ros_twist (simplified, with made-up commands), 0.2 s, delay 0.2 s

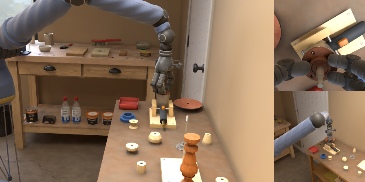R 490 -892 992, 1 0 -100, -100 -5 -1, 26, tips 0 -26 158, 15 23 160, -15 23 160. Base. Camera -795 -1697 1504, 76 57 -32, 61 -79 4

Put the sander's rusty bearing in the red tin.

twist: {linear: {x: -0.002, y: 0.015, z: 0.188}, angular: {x: -0.13, y: -0.07, z: 0.02}}
gripper: {position: 0.011}
thumb: {thumb_x: 0.000, thumb_y: 0.000, thumb_z: 0.000}
index: {index_x: 0.000, index_y: 0.000, index_z: 0.000}
middle: {middle_x: 0.000, middle_y: 0.000, middle_z: 0.000}
cmd_vel: {linear: {x: 0.000, y: 0.000}, angular: {z: 0.00}}
